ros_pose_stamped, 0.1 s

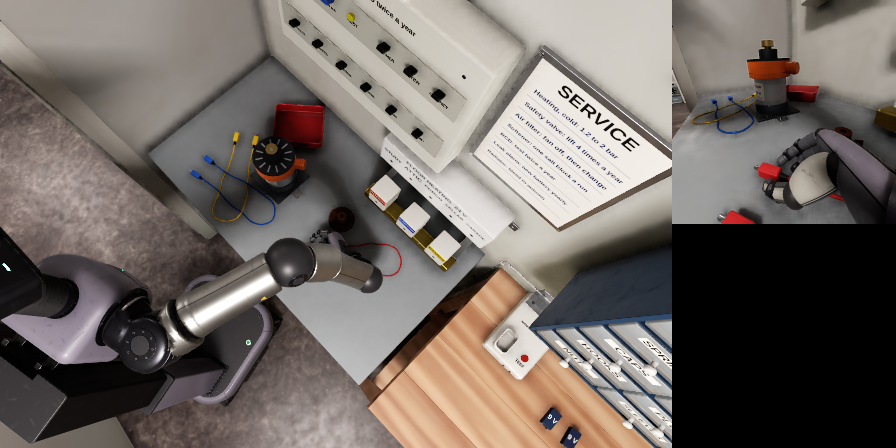R 425 -257 13, -37 67 -64, 88 48 0, 12, tips 13 22 104, 13 57 105, 6 37 62, -8 34 55. Base. Camera 232 -443 1154, 23 14 -96, 53 -85 1
pose: {position: {x: 0.4249, y: -0.2569, z: 0.0126}, orientation: {x: -0.461, y: -0.779, z: -0.215, w: 0.366}}
gripper: {position: 0.0119}
thumb: {thumb_x: 0.0127, thumb_y: 0.0222, thumb_z: 0.1038}
index: {index_x: 0.0130, index_y: 0.0569, index_z: 0.1047}
middle: {middle_x: 0.0056, middle_y: 0.0365, middle_z: 0.0619}
ring: {ring_x: -0.0084, ring_y: 0.0340, ring_z: 0.0551}
base: {forward: 0.0000, left: 0.0000, turn_left: 0.000}

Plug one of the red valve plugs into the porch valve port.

pose: {position: {x: 0.4248, y: -0.2565, z: 0.0106}, orientation: {x: -0.461, y: -0.780, z: -0.215, w: 0.365}}
gripper: {position: 0.0088}
thumb: {thumb_x: 0.0126, thumb_y: 0.0246, thumb_z: 0.1044}
index: {index_x: 0.0129, index_y: 0.0540, index_z: 0.1053}
middle: {middle_x: 0.0055, middle_y: 0.0365, middle_z: 0.0623}
ring: {ring_x: -0.0083, ring_y: 0.0342, ring_z: 0.0555}
base: {forward: -0.0002, left: 0.0000, turn_left: 0.000}
